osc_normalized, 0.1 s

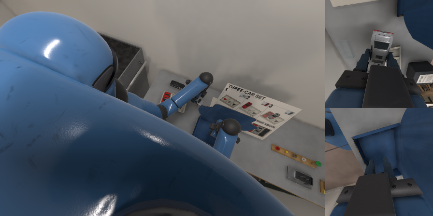R 382 -109 157, 13 4 -99, 97 18 14, 27. L 522 98 129, 0 0 -100, -100 4 0, 50. Base. Camera 75 36 887, 29 24 -93, 63 -77 0

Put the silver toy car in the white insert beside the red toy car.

[0.000, 0.000, 0.000, 0.000, 0.000, 0.000, 0.42, -0.033, 0.056, -0.007, -0.002, -0.003, 0.218, 0.15, 0.000, 0.000, 0.000]
